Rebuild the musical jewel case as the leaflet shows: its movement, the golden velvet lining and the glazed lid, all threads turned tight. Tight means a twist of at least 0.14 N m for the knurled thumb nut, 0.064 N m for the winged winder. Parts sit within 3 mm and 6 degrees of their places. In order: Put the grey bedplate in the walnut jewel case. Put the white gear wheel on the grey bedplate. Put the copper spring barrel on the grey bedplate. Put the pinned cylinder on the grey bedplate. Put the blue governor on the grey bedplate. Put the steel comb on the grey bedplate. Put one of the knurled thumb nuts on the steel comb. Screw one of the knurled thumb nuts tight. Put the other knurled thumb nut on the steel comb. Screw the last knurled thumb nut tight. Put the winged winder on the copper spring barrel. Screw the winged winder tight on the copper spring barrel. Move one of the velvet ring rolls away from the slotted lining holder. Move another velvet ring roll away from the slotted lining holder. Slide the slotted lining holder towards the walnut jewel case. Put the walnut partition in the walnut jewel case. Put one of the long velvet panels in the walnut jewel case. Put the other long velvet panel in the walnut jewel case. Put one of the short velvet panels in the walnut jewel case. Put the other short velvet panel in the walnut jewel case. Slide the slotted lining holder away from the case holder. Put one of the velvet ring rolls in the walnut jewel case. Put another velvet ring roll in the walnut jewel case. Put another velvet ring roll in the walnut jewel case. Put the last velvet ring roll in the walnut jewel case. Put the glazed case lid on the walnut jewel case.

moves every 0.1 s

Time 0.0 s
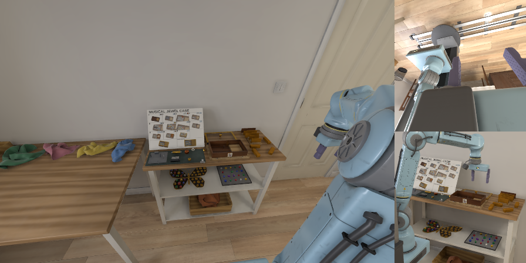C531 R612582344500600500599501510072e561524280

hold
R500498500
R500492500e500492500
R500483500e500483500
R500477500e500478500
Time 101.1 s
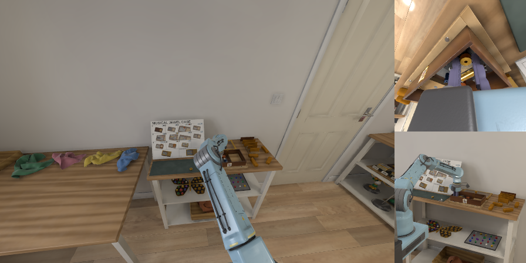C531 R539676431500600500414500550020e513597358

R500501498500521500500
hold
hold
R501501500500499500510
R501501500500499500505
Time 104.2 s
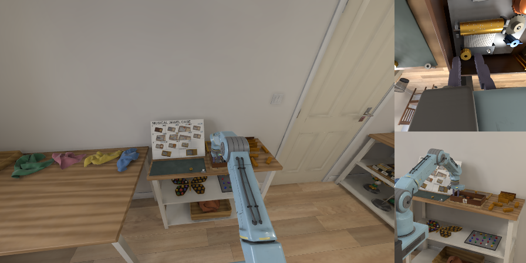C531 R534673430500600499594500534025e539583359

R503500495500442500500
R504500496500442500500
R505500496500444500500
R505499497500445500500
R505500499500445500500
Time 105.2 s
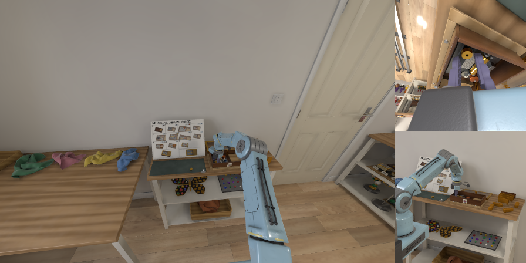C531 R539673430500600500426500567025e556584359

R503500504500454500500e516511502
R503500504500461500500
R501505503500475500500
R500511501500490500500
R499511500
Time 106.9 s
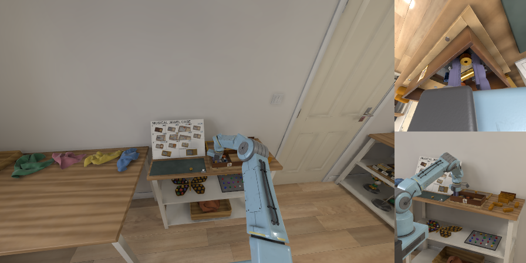C531 R539676431500600500410500543020e560589360

R498500497500549501500e478487498
R498500497500552500500
R497500498500552500500
R497500499500554500500
R496500500500555500500
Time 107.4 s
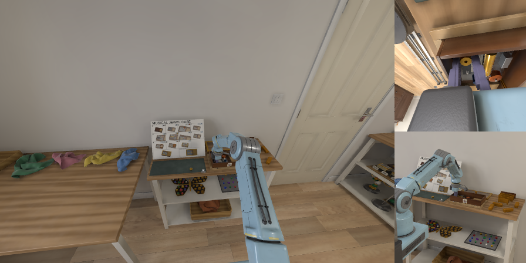C531 R537677429499600500483500598020e550584360

R496500501499555500500
R496500502499555500500
R497500503500556500500
R497500503500556499500
R498500504499556500500
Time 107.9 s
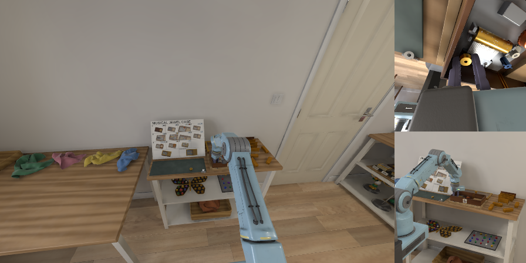C531 R534677430500600500582500557019e541584359

R499501504499555500500
R500501504500555500500
R501501504500556500500
R502501504499555500500
R503501504499555500500
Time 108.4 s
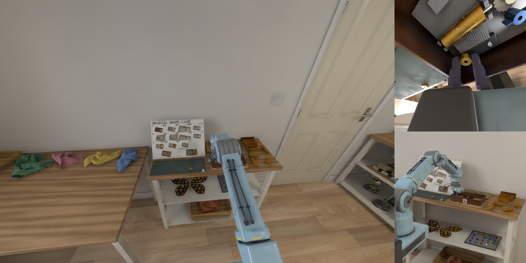C531 R534677433500600500591500459019e533587360

R504501504499555500500
R504501503499556500500
R505501502500556500500
R505501501500555500500
R506501500500555500500
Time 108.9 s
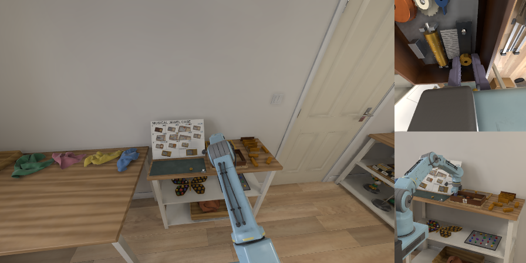C531 R536677434500600500511500401019e527591360

R506501499499555500500
R505501498499555500500
R505501498499555500500
R504501497500556500500
R504501496500555500500
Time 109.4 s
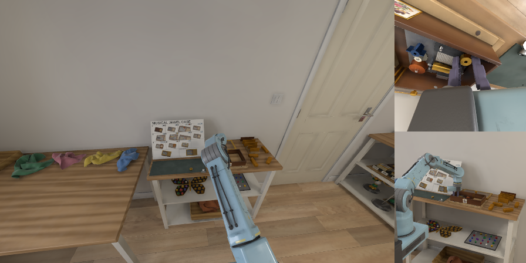C531 R538677433500600500421500439020e520594360

R503501496500552500500e484508498
R501501496500547500500
R498501497500537500500
R495501497500527500500
R492501498500521500500
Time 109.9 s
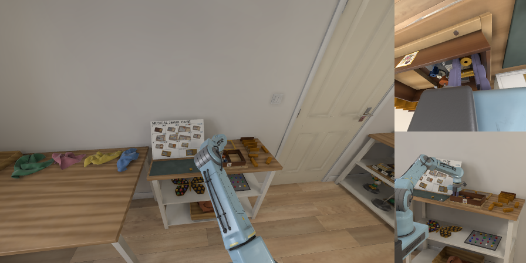C531 R538677432501600500400501504020e513598359

R491501499499521501500
R489501500499521501500
R488501501500522501500
R488501501500523501500
R488501502500522502500
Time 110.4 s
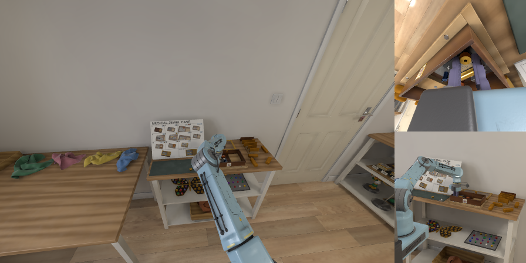C531 R538677432502600499408502540020e510601358

R488501502501518502500
R487501503501515502500
R487501503501510503500
hold
hold
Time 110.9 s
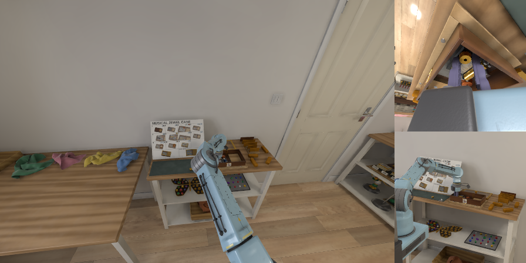C531 R538677432502600499420502560020e509602359

R491501501501500502500
R495501498
R497501497
R498501496500499502510
R499501496499499501506
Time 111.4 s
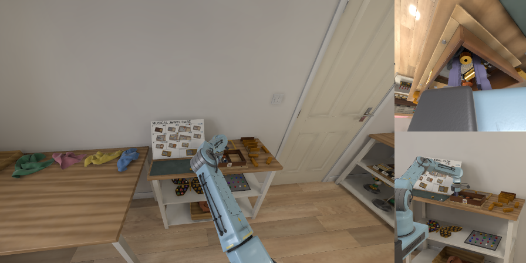C531 R539677431501600500420500560021e509601358

R499501497
hold
hold
hold
hold
R501488500
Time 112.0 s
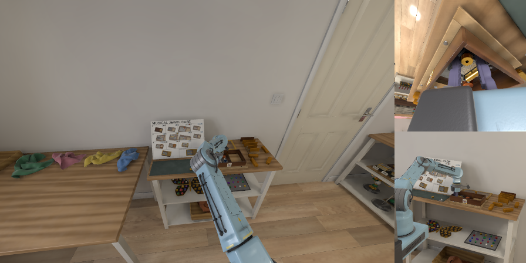C531 R539677430500600500420500560026e509601358

R500476499
R497468499500497501500
R493469498500494500500
R485478497500488500500
R476491495500481500503
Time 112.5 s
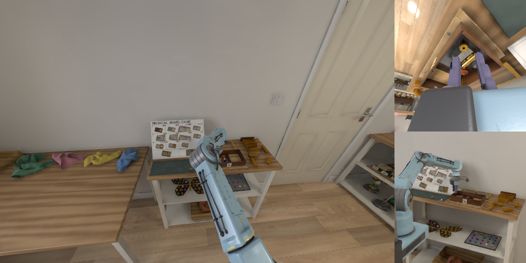C531 R537664429500600500416500554026e508592355

R468503494500474500500
R462511493500469500500
R458514493500466500500
R457515492500465500500
R457515492500466500500
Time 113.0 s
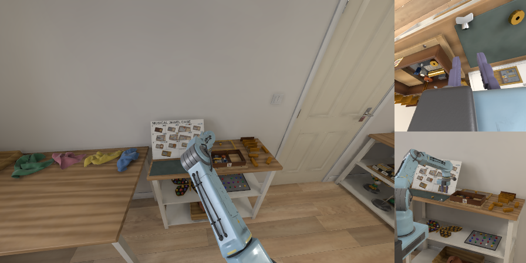C531 R515668425500600500400500497029e500589350

R457515492500466500500
R460514493500469500500
R465512493500473501500
R474509495500480501500
R483506497500486500500
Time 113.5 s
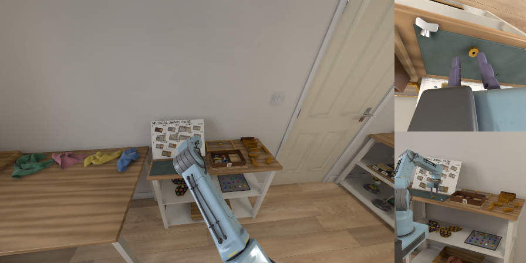C531 R496675421499600500416499446029e493591347

R491503499
R497501500500498500500
hold
hold
hold
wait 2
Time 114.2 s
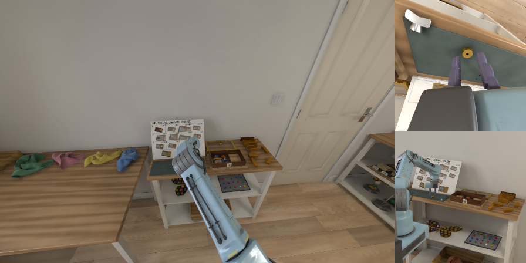C531 R494676421500600500419500441029e493591346

R500506500
R500512500
R500514501
R499510501
R499506499501501500500
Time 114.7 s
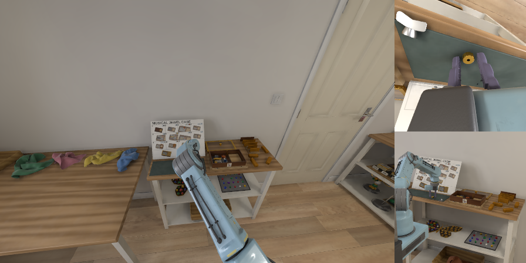C531 R493681421500600500419500441029e493594347

R498502498
R498500499500500500500
hold
hold
R500500500500500500482
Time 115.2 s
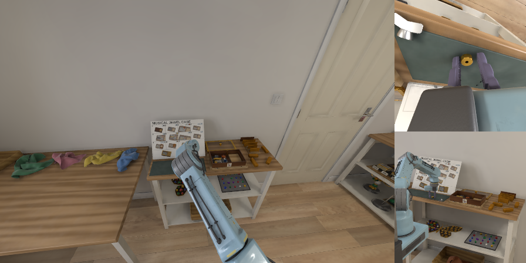C531 R493681421500600500419500441029e492594347

hold
hold
hold
hold
hold
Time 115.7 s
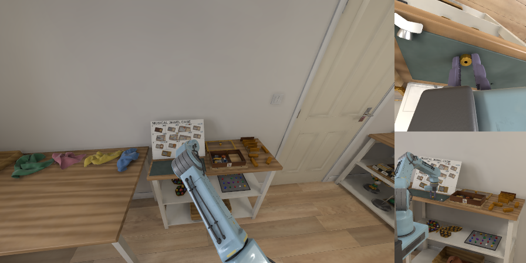C531 R493681421500600500419500441020e492595347

hold
hold
R501495500500496500500
R501490501500491500500
R502490502500482500500
R503494502500474500500
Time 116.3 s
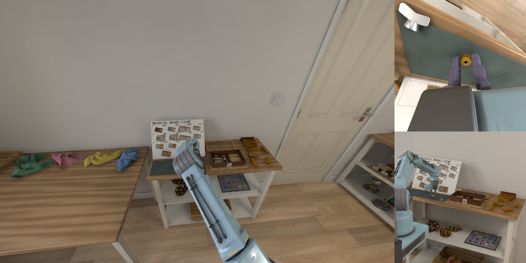C531 R493679421500600500425500434020e493592347

R503496503500468500500
R504496503500464500500
R503496504500462500500
R503496504500462500500
R503497503500462499500
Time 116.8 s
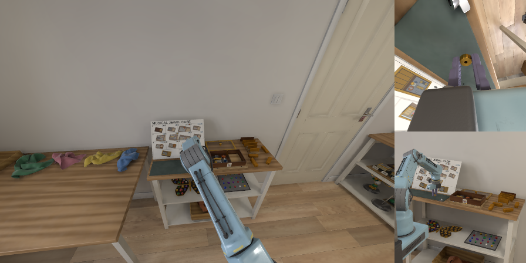C531 R495676423499600500487500401020e500589350

R504497502500462499500
R504496502500462500500
R504496502500462500500
R504497501501462500500
R503497501501462500500
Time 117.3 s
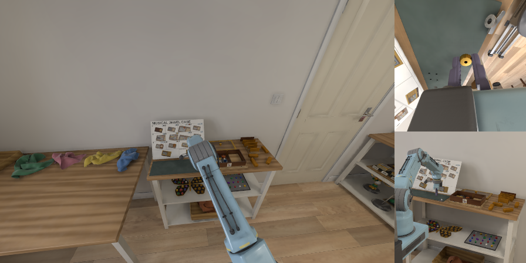C531 R497675424500600500555500417020e507586352

R504497501500461500500
R504497501500462499500
R504496501500462499500
R505496500500462500500
R505497500500462500500
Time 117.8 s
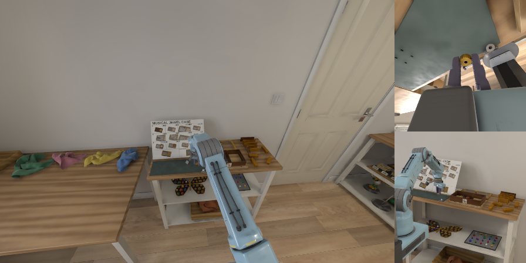C531 R499673425500600500597500474020e514583354

R506497500500462500500
R505497501500461500500
R506497501500462500500
R506497500501462500500
R506496500501462500500
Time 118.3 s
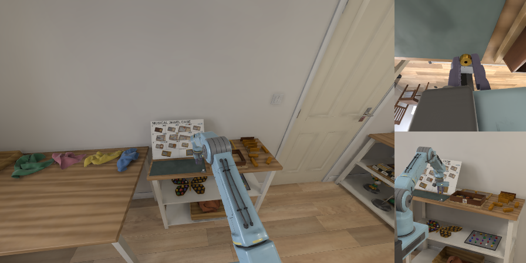C531 R502672425500600500593500537020e522581355

R507496501500462500500
R507497501500462499500
R507497501500462499500
R507497501500462500500
R507497502500462500500
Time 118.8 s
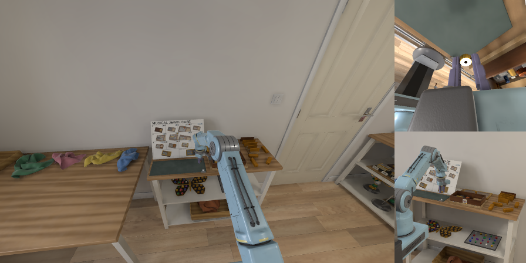C531 R506669425500600500538500592020e529581356

R507497502500462500500
R508496502500462500500
R508497503500462500500
R508497503500462500500
R507497503500462500500
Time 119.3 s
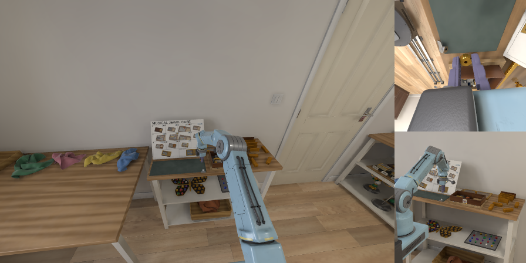C531 R510668427500600500468500595020e536581358

R507497503500462500500
R507497504500462500500
R507497504500461500500
R507496504500462500500
R506496504500464500500
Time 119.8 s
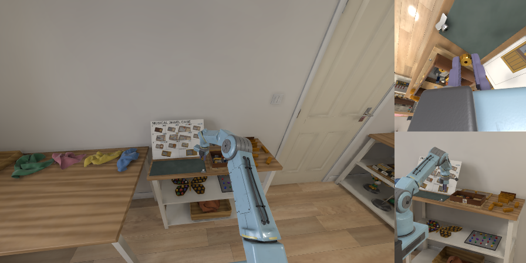C531 R514666429500600500414500551020e542583359

R505497503500468500500
R504499503500476500500
R502499502500484500500
R501499501500491500500
hold
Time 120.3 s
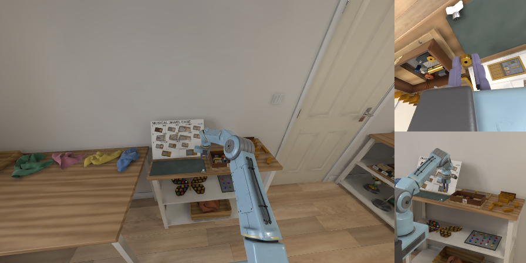C531 R516665430500600500401500513020e544584359

hold
hold
B500496500
B500485500
B500470500
B500456500
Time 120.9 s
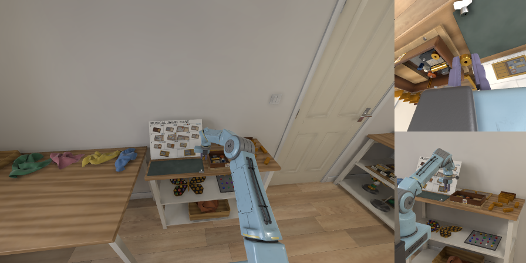C531 R516665430500600500401500512020e547584360

B500449500
B500448501
B500452501
B500462500
B500476500
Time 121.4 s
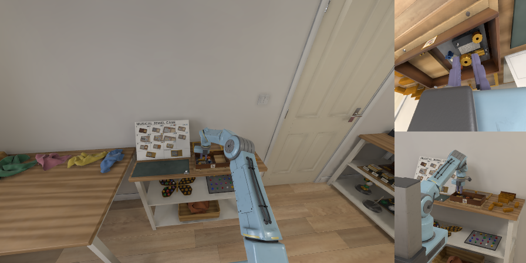C531 R515665430500600500401500512020e544584359

hold
hold
hold
hold
R501500500
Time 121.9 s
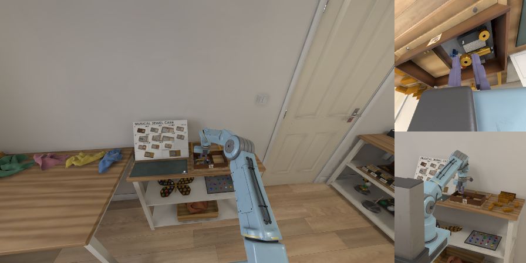C531 R516665430500600500401500512020e544584359

hold
hold
R501508500
R501516500
R501519501
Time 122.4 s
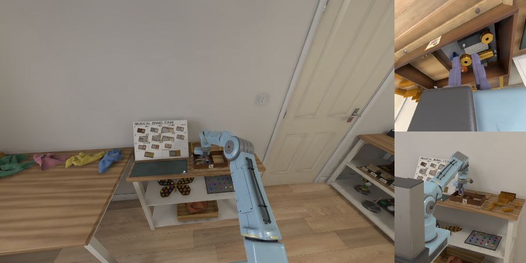C531 R516668430500600500401500512020e544586360

R500515501
R500508500
hold
hold
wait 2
R500500499
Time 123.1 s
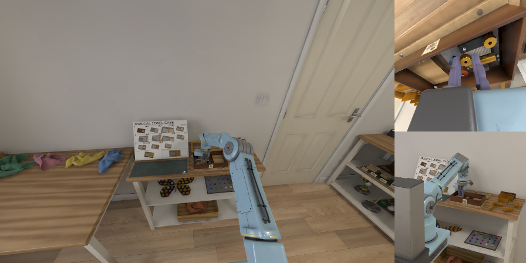C531 R516672430500600500401500512020e544588361

R500501498
R500501497
R500500497
R500501498500500499500
R500503499
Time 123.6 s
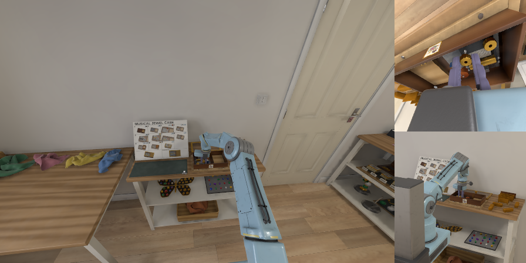C531 R516673429500600500401500512020e545587361

R500505499
R500505500
R500504500
R500504500
R500504500
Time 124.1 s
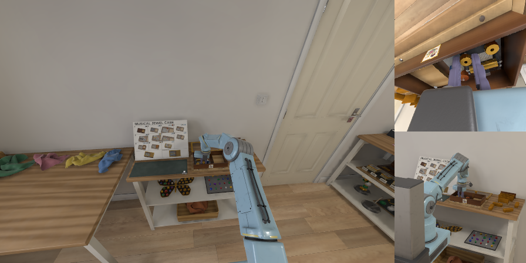C531 R516675429501600500401501512020e544588361

R500505500
hold
R500502500
R500500500
hold
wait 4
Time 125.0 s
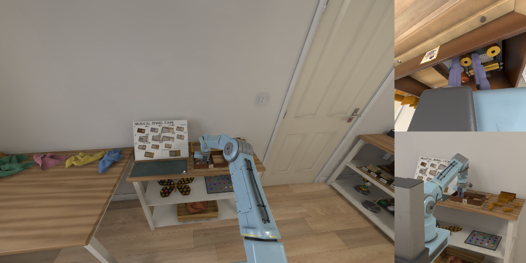C531 R516676429501600500401501512020e544589361

R499500499500513500500
R499500498500528500500
R498500497500541501500
R497501497500549501500
R497501497500552500500
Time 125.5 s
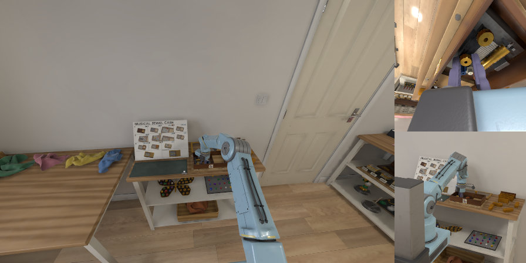C531 R515676428500600499430501571020e541587361

R496501498500553500500
R496501499500553501500
R496501500500554501500
R496501501500556500500
R496501501500556500500
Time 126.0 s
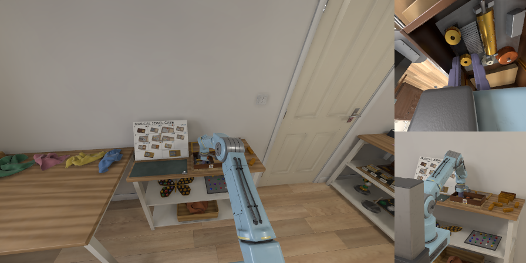C531 R513676427499600500524501597020e534585359

R496501502500557500500
R497501503499557500500
R498501504499559501500
R499501504499559501500
R500501504499559500500
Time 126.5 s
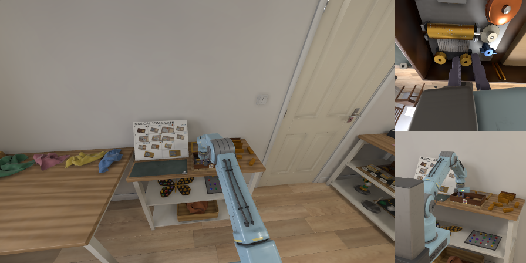C531 R511676428499600500597501525020e526585358

R500501504499558500500
R501501504499559500500
R502501504499559501500
R503501503499559501500
R504501502499558501500
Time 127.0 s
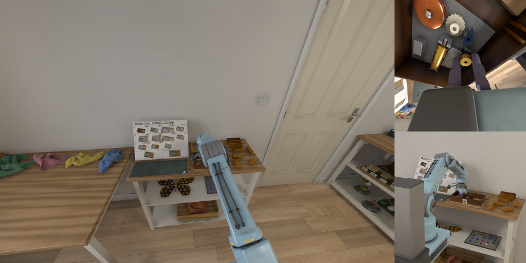C531 R512676431499600501574501433020e518589357

R505501501499558501500
R505501500499559500500
R505501499499560500500
R505501498499559501500
R504501497499558501500
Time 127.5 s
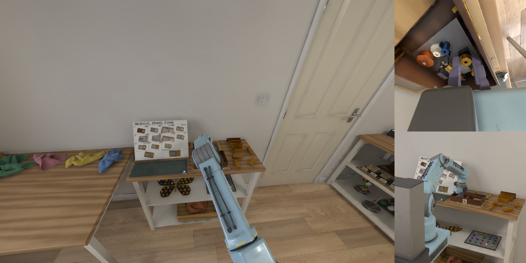C531 R515676431500600501464501407020e511592356

R504502496499559500500
R503502495499559500500
R502502495499559501500
R501502494499559501500
R500502494499558500500
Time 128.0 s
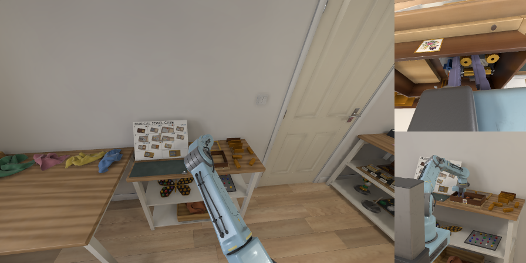C531 R516676429500600501400500491020e503596354

R499502495499555500500
R498502496499546501500
R498502497499532501500
R498502498500515500500
R499502499500504500500
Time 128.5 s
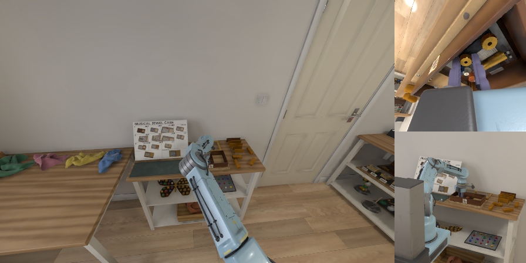C531 R516676428501600500412500548020e498599352

hold
hold
R499502500500499500510
R499502500500499500505
hold
hold
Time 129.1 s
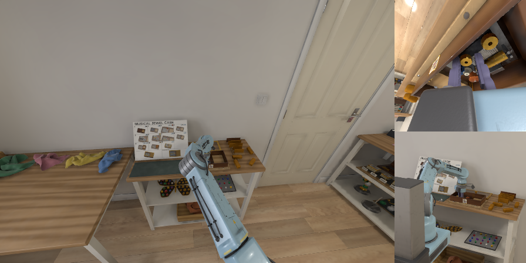C531 R516677428501600500413501549025e498600352

R499497499
R501490498500500501500
R502487499500494501500
R502492501500481501500
R501498503500466500500
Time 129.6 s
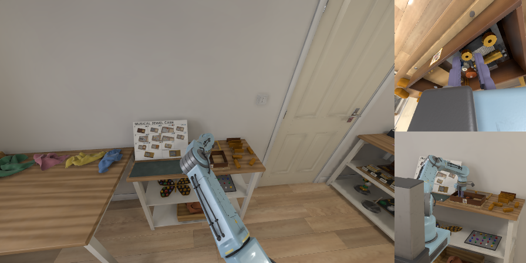C531 R516673428499600500405499531025e499596352

R501500505500452500500
R501500506500445500500
R499500506500441500500
R497500505501441500500
R496500505501441500500
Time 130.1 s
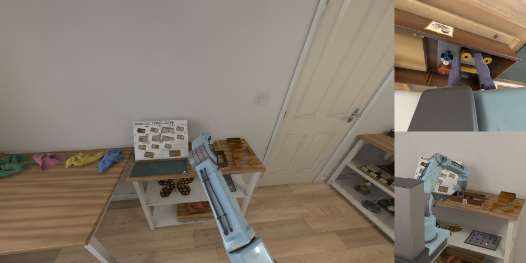C531 R516673431499600500425500433025e508592355

R496499504500441499500
R495500503500442499500
R494500502500442500500
R494500500500441500500
R494499499500442500500
